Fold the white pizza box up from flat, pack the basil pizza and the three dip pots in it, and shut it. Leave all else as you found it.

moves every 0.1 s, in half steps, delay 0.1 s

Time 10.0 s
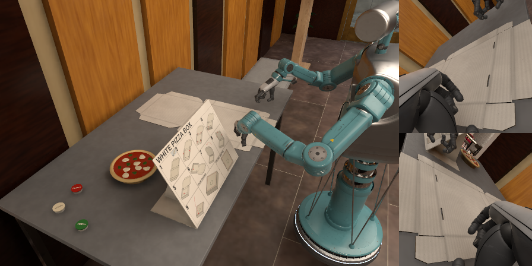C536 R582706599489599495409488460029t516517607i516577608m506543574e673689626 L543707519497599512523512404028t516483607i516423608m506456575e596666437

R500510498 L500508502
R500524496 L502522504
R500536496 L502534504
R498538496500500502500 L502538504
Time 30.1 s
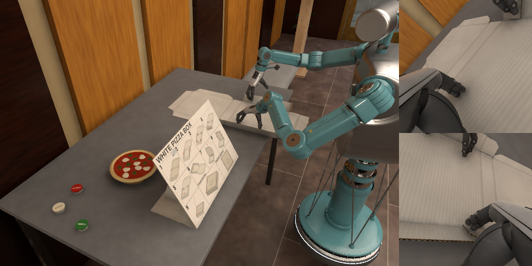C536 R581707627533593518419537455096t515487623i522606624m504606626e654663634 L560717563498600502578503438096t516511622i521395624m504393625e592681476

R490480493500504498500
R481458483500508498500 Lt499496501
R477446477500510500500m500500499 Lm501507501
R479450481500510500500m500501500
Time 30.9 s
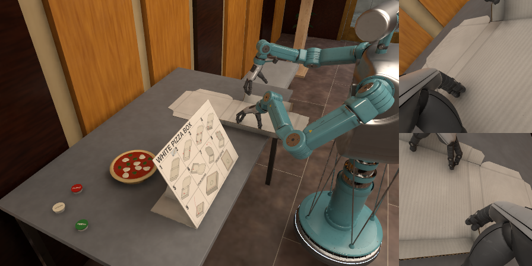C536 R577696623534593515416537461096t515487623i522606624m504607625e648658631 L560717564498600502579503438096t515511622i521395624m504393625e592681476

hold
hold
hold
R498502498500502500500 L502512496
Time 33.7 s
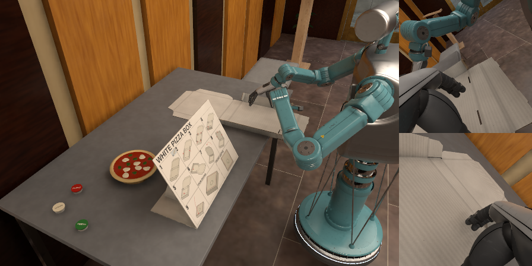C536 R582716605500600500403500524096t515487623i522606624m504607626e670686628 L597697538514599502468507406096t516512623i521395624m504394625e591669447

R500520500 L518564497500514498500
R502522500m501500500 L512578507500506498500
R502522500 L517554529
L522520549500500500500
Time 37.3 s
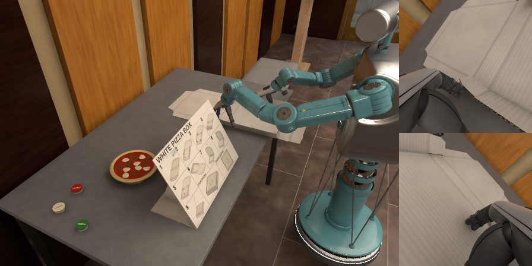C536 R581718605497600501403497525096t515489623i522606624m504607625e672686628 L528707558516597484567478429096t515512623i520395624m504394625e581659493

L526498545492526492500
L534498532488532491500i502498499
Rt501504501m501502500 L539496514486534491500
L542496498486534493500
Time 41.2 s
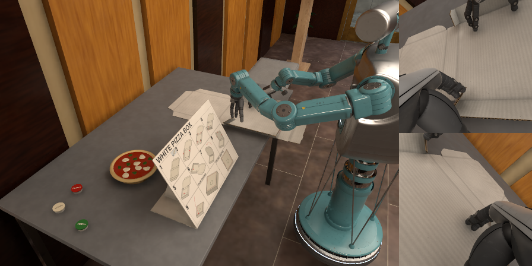C536 R581717605497600501403497525096t515489623i522606624m504606625e671686628 L544697555508593464520463409096t515512623i521395625m503394626e579656491

hold
hold
hold
hold
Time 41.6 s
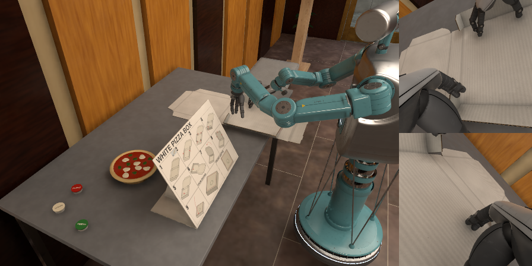C536 R581718605498600501403497525096t515489623i522606624m504607625e671686628 L544696556508593464520463409096t515512623i521395625m504394626e579655492

hold
hold
hold
hold
hold
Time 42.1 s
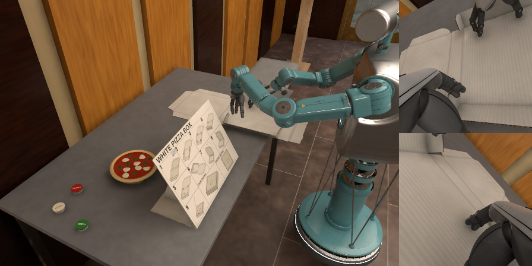C536 R581718605497600501403497525096t516489623i522606624m504607625e671686628 L544696556508593464520463409096t515512623i521395625m504394626e579655492

Rm502501501
hold
hold
hold
Rm501501501
hold
hold
hold
Rm501501501
hold
hold
hold
hold
Rm501501501
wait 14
Rt499504501
Rm500501500
hold
hold
hold
Rm501501501
Rt500504501
hold
hold
hold
hold
hold
hold
hold
Rm502501501
Rt500503500
hold
Rt500504500
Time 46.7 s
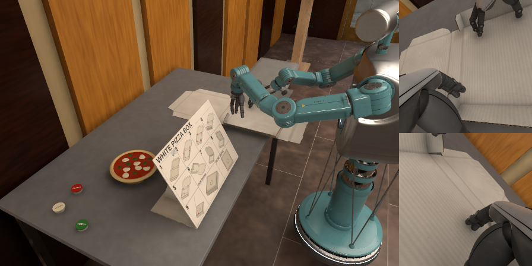C536 R581718605497600501403497525096t515489623i522606624m504607625e671686628 L544696556508593464520463409096t515512623i521395625m504394626e579655492

Rt500503500
hold
Rm501500501
hold
hold
Rt500503501
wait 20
Rm500501500
hold
hold
hold
Rm501501501
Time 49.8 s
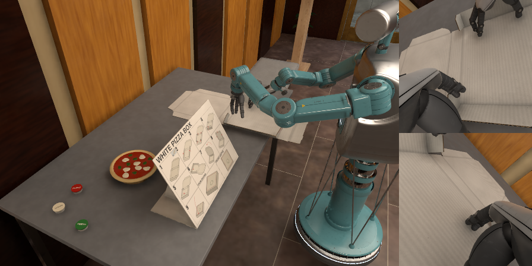C536 R581717605497600501403497525096t516490622i522606624m504606625e671686628 L544696556508593464520463409096t515512623i521395625m504394626e579655492

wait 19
Rm502501501
hold
hold
hold
hold
hold
Rm501501501
hold
hold
hold
hold
hold
L500498500
L514480491508500498500
L529462481516498497500
L537466474526498495500
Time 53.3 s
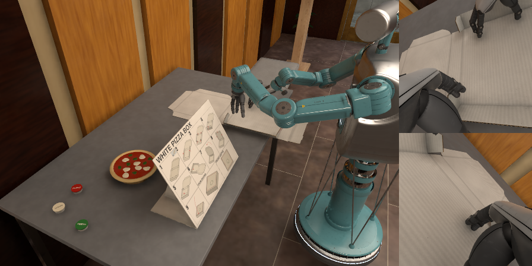C536 R581717605497600501403497525096t516490622i522606624m504606625e671686628 L546693555509594468520466408096t515512623i521395625m504394626e578656486

L537478474534498492500
L535486474536498490500
Rm500501501 L535488472536498490500e520532415
L537490472538498490500
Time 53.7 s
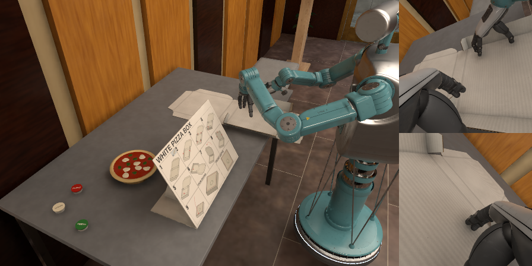C536 R581717605497600501403497525096t516490622i522606624m504606625e671686628 L555687550513599491521488403096t515512623i521395625m504394626e581663469

L537492472538496492500
L535494474538496492500
L535496474538498490500
Rm501501500 L535498474536498490500
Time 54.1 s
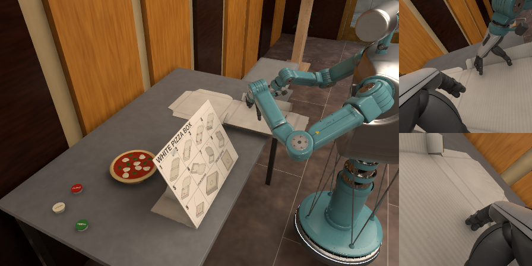C536 R581717605497600501403497525096t515490622i522606624m504606626e671686628 L563685545518597519523515404096t515512623i521395625m504394626e590670452

L535502474536498492500
L537506474538498492500
L537510474538498492500
L537512476538498492500
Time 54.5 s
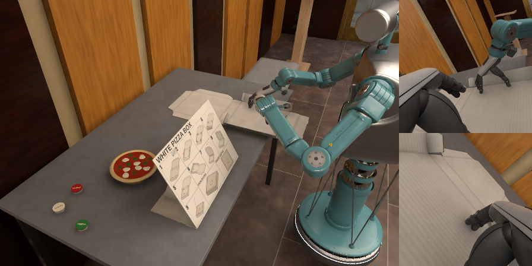C536 R581718605497600501403497525096t515490622i522606624m504607625e671686628 L572685540522587545526539412096t515512623i521395625m504394626e603676438

Rt501503500 L537516476538498492500
L535520476536498490500
L537522476536498490500
Rm501500501 L537524476536498492500
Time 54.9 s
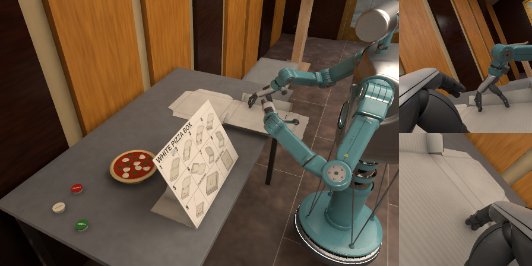C536 R581718605498600501403497525096t515490622i522606624m504607625e671686628 L579687536525572565530558424096t515512623i521395625m504394626e615682432

L537528476536498492500
L535530476538498492500
L537530478538498492500
L537530480536498492500
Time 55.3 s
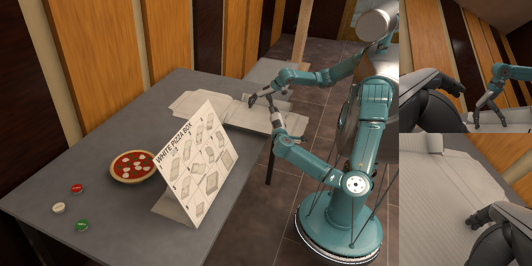C536 R581718605498600501403497525096t516490622i522606624m504607625e671686628 L589691531526547584535576446096t515512623i521395625m504394626e641695437

L535534482534500492500
L531546486530500495500
L526562493522500497500
Rm501499502 L516580499512500497500
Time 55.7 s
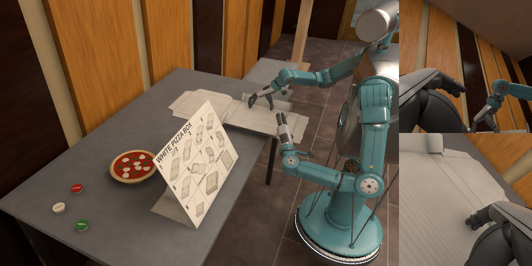C536 R581718605498600501403497525096t516490622i522606624m504607625e671686628 L596699527526525593539585466096t515512623i521395625m504394626e654701446

L510588509506502498500
L513560529
Rt500502501 L523522551e507506522
L527504559
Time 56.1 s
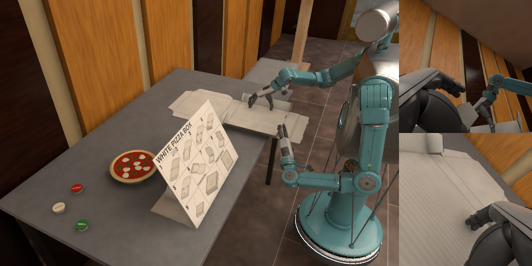C536 R581717605497600501403497525096t516490622i522606624m504606626e671686628 L600713531527520594540587470096t515512623i521395625m504394626e655704454

L527496555498500502500
Rm501500500 L522476537497506514500
L517456517497512526500
L512452509496514532500
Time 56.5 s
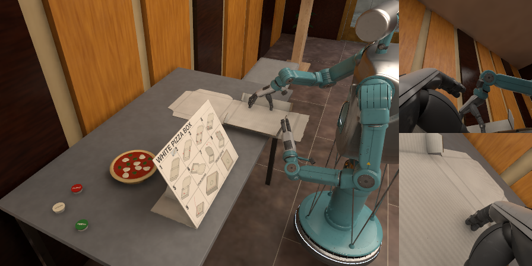C536 R581717606497600501403497525096t515490622i522606624m504606626e671686628 L605710541528524593533589467096t514514622i521395625m504394626e655704455

L510458509492516532500t502498501
Rm501501501 L509466512487516531500t502497502
L507474514485516529500t503496502
L505478514485516527500t502495502
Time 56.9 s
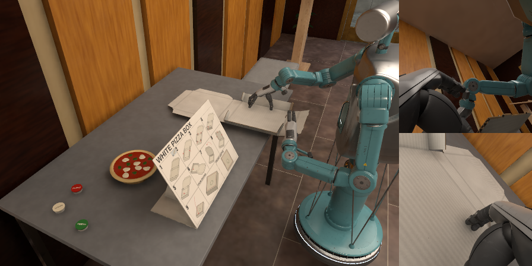C536 R581717606497600501403497525096t515490622i522606624m504606625e671686628 L608702542532535588510591460096t514515622i521395625m504394626e650703452

L505480514483518527500t502494502
Rt502503500 L503484516481518527500
Rm501502501 L499488518481516527500t500494502
L497490518479514527500t499494502
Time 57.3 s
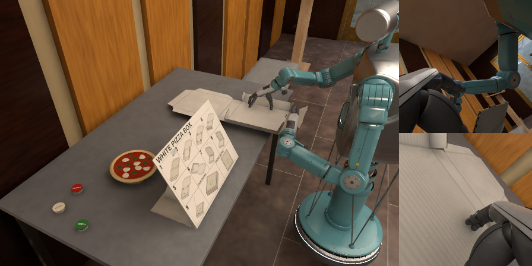C536 R581717606497600501403496525096t514490622i522606624m504606625e671686628 L609699545533554577483584448096t517514622i521395625m504394626e636701450

L497490518479514527500
Rt503502501 L495494518477514525500t498493502
L493498518475514521500t498493502
Rt504502501 L489500521473514519500t497493502
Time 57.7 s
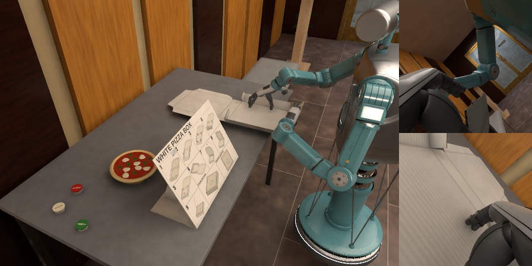C536 R581717606497600501403496525096t514490622i522606624m504606625e671686628 L609698547528572564462569439096t517513623i521395625m504394626e624698451

L487502521471512519500
Rt505502501 L485502521471510521500t496495501
L485506519469510520500t497498501
Rm501501501 L483510519467508518500t497500500
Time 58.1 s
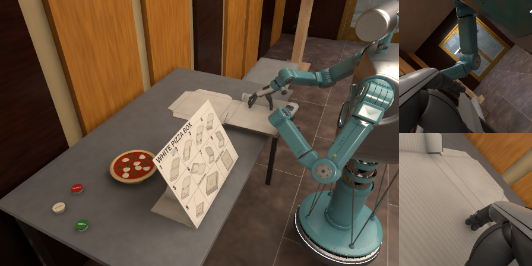C536 R581717606497600501403497525096t514490622i522606624m504607625e671686628 L607699550521587545448549430096t516507625i521395625m504394626e610693457

L481510517469506518500t497502499
L487506511481502511500t496503499
Rt504501500 Lt496503499
L496502502t496503499
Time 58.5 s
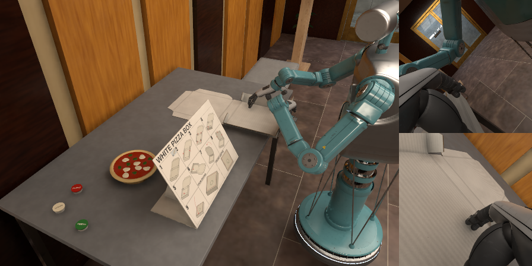C536 R581717606498600501403497525096t516491623i522606624m504607626e671686628 L604701552513595528442530424096t516509624i521395625m504394626e604690462

Rm501500500 Lt496503499
Lt496503499
Rt502501500
Lt496503499
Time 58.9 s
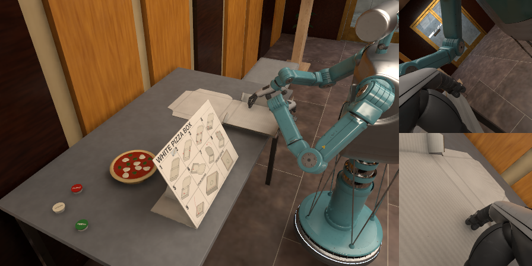C536 R581717606498600501403498525096t517491623i522606624m505608625e671686628 L604701552513595528442530424096t516511624i521395625m504394626e604690462

Rt501501500m500499501 Lt496503499
R500516502497498486500m500498501 L494502496502500498500
R494510504495492470500t500501500 L489502489502498496500
R490504508492490460500t498497501m500497501 L487504485502498494500t496501499
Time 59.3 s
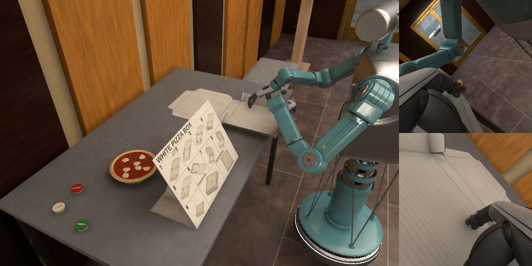C536 R581717606500600500403500524096t518492622i522606624m505609625e670685628 L603701552514595528443531424096t515513623i521395625m504394626e604690462

R492504508492490456500t497496501m500497502 L487504485502498494500
R494504508492490454500 L485504485502496494500t499501500
R494504508492488454500t499499500m499498502 L485504485502496494500
R494504508492488454500m499499502 L487504485502496494500
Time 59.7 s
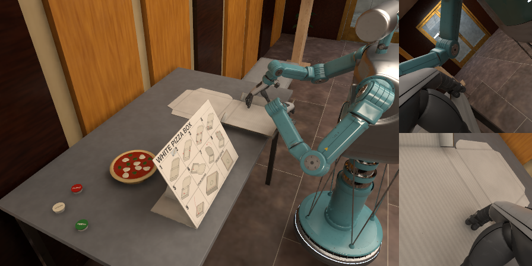C536 R579713607527596497405527516096t515488623i522606624m505606625e655675625 L601701548517594530447535423096t513513622i521395625m504393625e606690457

R496506508492488454500 L487504485502496494500t501500500
R500506508494486458500 L487504485504496494500m499501500
R504510510494480468500m499501502 L487504485504498496500t502499501
R507514512497472478500m499501502 L489504485504498496500t502499501
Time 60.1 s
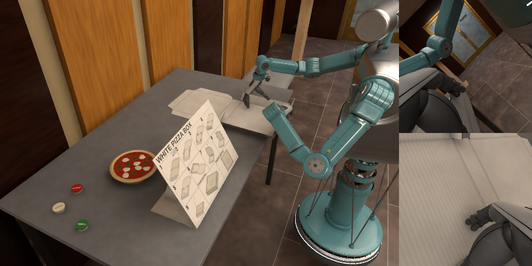C536 R577710608548588497412548507096t515488623i522606624m504605625e645666620 L599702545520592533450538422096t513513622i521395625m505393625e607690454

R507516514499464486500m499502502 L489504487506498496500
R507518514500462490500m499503501 L489504487506500496500
R507518514500462492500m499505501 L489504487506500496500
R507518514500462492500m499506500 L491506486506500494500m498501500
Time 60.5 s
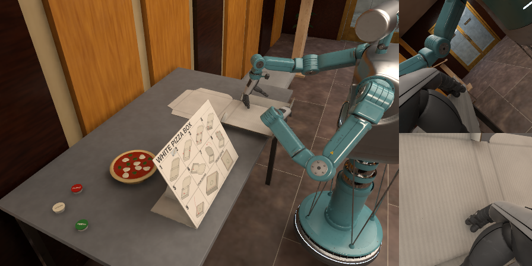C536 R576710611552585509416553486096t515488623i522606624m504602626e641661618 L597702541522590536451543424096t515512623i521395625m505393625e609690451

R507518516500462492500m499508500 L491506486506500494500m498502500
R505516516502462492500m499510499 L489506487506500496500
R505516516502462492500i500499500m499511499 L489506487506498496500
R505518516502462494500m499512498 L489506487506498496500
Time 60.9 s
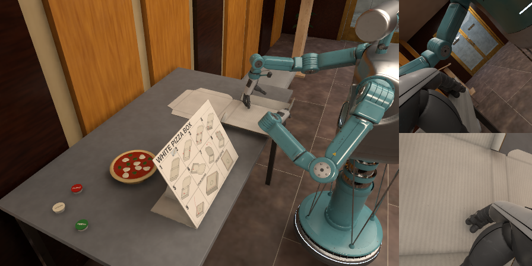C536 R575710614546585525425553461096t515488623i521607624m504601627e640659618 L596703538526587541453548426096t515512623i521395625m504394625e611690449

R505518518502462494500m499513498 L489506487506500496500m499501500
R507518518498468498500m499514497 L488506491506504496500
R511522515494478502500m499514498 L486504495504512496500
R513526513489490511500m499514498 L482504501502522496500
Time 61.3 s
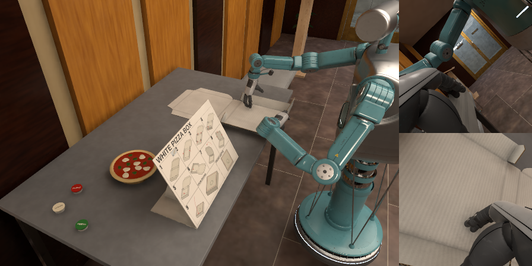C536 R575710617536587534435550442096t515488623i521601626m504603626e642660620 L594704535529585544453553430096t515512623i521395625m504394625e611690449

R517530511483502517500m499514498e548540544 L480504507502530498500
R518532509479510519500m499515498 L478502509500534498500m500501500
R518534507477512519500 L478502509500534498500
R514530501485518511500m499515498 L485502513500524500500
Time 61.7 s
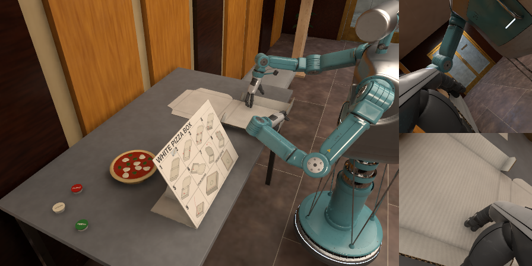C536 R577713618523595522429532438096t515488623i521601626m504604625e651667628 L591704536538584539441555441096t515512623i521395625m504393625e604689457

R510522492496526498500 L497500518498510502500
R505518486502532490500 L505498520496500502500
R505518484504532490500 L507500522496496502500m499500501
R505518486503532488500 L507500524496496504500t498499500
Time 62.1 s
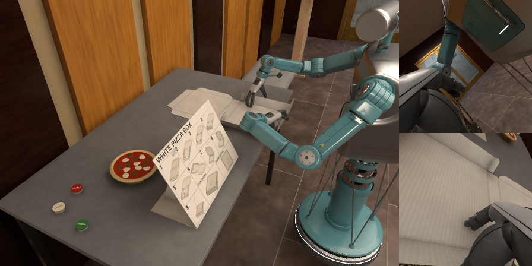C536 R578714616520597511415522452096t515488623i521601626m504607625e658673630 L590704539542584534434554447096t516513623i521395625m504394625e600687464

R505518486503534488500 L507500524
R505518486503534488500 L507500524498496502500t497498501
R505518486501532488500 L505500524496496502500
R505518486501532488500 L507498524496496502500t497496501
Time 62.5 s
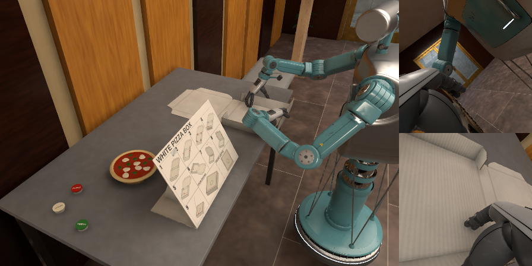C536 R579713613523597507408525471096t514487623i521601626m505608625e658674629 L592703543539586533434551445096t516515622i521395625m504394626e600688465

R507518486501534488500m498509498 L507498524498498504500
R505518490501526488500t504502501 L501500522498488502500t496494502
Rt505502501m497506498 L495500518500476502500t495492502
Rt506502501m498503499 L491502514498468502500m498500500
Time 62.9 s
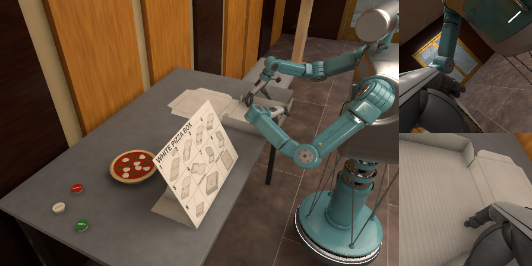C536 R580713611527596502404527492096t512487622i521601626m504612624e658676628 L593703547535588533437548439096t518517621i521395625m505394626e601689465

Rm498502500 L491502514498466502500t494490503
Rt506502501m498501501 L491504514494466504500m498501500
Rm499500502 L491506514490468506500t495489503
Rt506502501m499498502 L491508516486470509500t496489503
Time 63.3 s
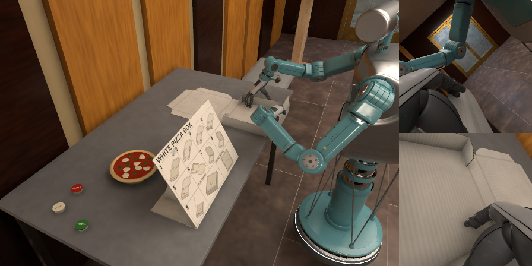C536 R580713610527596502404528492096t514488623i521601626m503613623e658676627 L591704549524590536451543424096t514515622i521395625m505393625e605690460

Rm499497502 L491512518482470509500t497489503m497501500
R506520500m500496502 L491514518480472509500t498489503m496502500
Rt507502501m500495502 L491516518478474509500t499489503
Rm500494503 L491516518474476509500t500488503m495502500
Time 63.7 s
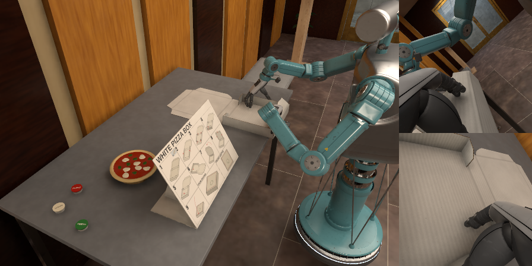C536 R579713611527596503404527492096t514488623i521601626m503612624e658676627 L589705550513595530463532413096t513514622i521395625m506393625e605690459

Rm500493503 L493516518472478509500m495503501
Rm500492503 L495518516472482507500t500488503
Rm501491502 L495520514470486507500t501487504m497505502
Rm501491502 L497518512474490505500m499505502
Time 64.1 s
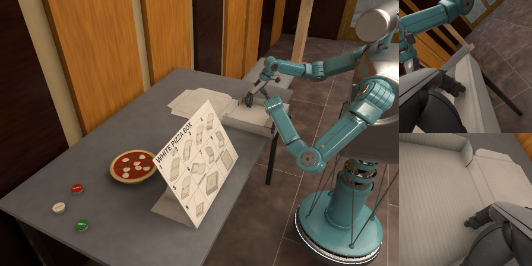C536 R579713611527596503404527492096t516488623i521601626m503611625e658676627 L587708552503599511476512404096t514514622i522393624m501392625e601688464

Rm501490502 Lt501486504i499502501
Rt504502500m501489502 Lt500484504m503499500
Rt503502501 Li499504501m502498499
Rm502489502 Lt500483504i498506502m503498499
